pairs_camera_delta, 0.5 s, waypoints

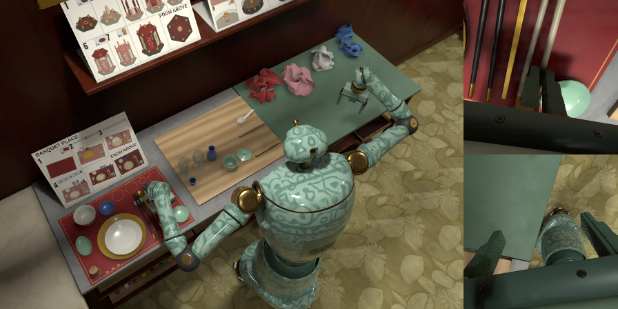R 558 -229 1819, -4 52 85, 88 41 -21, 99. L -303 249 1706, -7 50 87, 76 -53 37, 6. Base. Camera 1627, 3 -54 -84

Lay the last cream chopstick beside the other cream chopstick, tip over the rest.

R: position x=+0 y=+0 z=+0 | L: position x=-1 y=+3 z=+9 rotation rx=+0.1 ry=-0.4 rz=-0.1 grip=-6 | base forward=+0 left=+0 turn_left=+0.0
